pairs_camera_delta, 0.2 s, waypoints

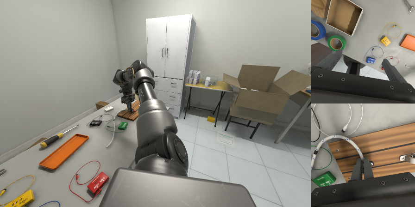R -207 44 856, 0 88 47, 41 -43 80, 6. L -470 174 89, 0 88 47, 14 -47 87, 110. Base. Head -82 28. Camera 1266, 0 -88 -47

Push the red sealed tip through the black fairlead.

R: position x=-1 y=+0 z=+0 rotation rx=-0.3 ry=-0.7 rz=-0.1 grip=+19 | L: position x=+0 y=+0 z=+0 | base forward=+1 left=+0 turn_left=+0.0 | head pan=+0.2 tilt=+0.0
